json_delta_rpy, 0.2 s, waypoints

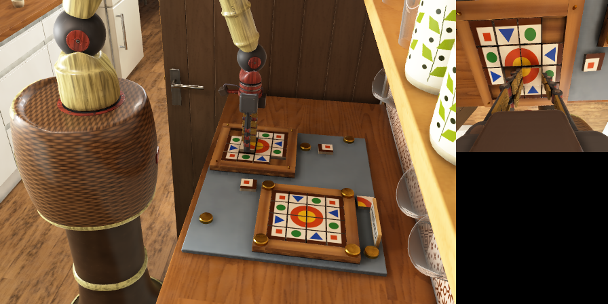R 477 69 64, -1 0 -100, -18 -98 0, 45. Base. Camera 385 -1160 843, 2 83 -55, 100 -2 0

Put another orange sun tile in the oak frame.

{"arm": {"position": {"x": 1.0, "y": -1.1, "z": -4.2}, "rotation": {"roll": 0.0, "pitch": 0.0, "yaw": 0.2}, "grip": 0.27}, "base": {"forward": 0.0, "left": 0.1, "turn_left": 0.0}}
